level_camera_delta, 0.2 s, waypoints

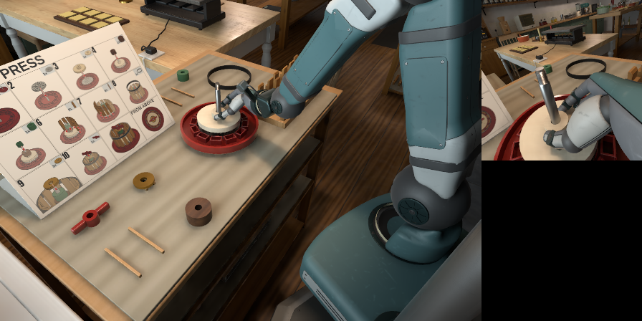R -57 494 723, -78 61 8, 10 0 100, 19, tips 15 23 124, 15 69 125, 6 45 63. Base. Camera 572, 0 68 73, 100 0 0

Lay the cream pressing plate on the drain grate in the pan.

R500500500500498500502t500498500i500502500m500500500 B500500500
